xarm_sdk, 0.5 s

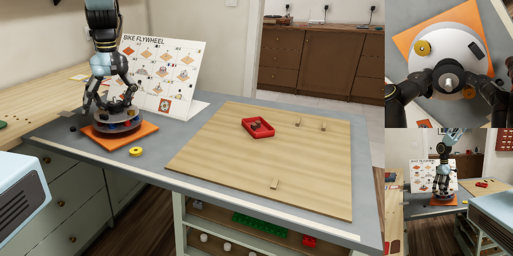R 679 80 109, -1 1 -100, -59 81 1, 43, tips 0 -35 175, 30 97 176, 0 32 177, -30 94 176. Camera -69 -413 474, 84 25 -48, 28 -96 -2
arm.set_servo_cartesian([678.9, 80.5, 109.3, 179.2, -0.3, -143.7])
arm.set_gripper_position(242)
arm.move_thumb(0.0, -34.6, 175.1)
arm.move_index(30.3, 97.3, 175.7)
arm.move_middle(0.0, 32.0, 177.1)
arm.move_ring(-30.3, 94.4, 176.3)

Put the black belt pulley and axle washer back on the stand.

arm.set_servo_cartesian([678.8, 80.7, 101.0, 179.2, -0.2, -143.7])
arm.set_gripper_position(158)
arm.move_thumb(0.0, -19.7, 171.2)
arm.move_index(30.3, 97.6, 175.5)
arm.move_middle(0.0, 9.8, 170.9)
arm.move_ring(-30.3, 94.2, 176.3)
